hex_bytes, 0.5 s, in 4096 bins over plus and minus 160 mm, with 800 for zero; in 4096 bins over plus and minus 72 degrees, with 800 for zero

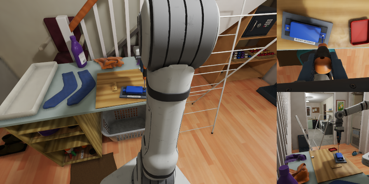R 36 372 550, 1 100 -1, 97 -1 26, 27. Camera 567, 0 70 71, 100 0 0

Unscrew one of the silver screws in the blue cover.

80B80282C800800800D86
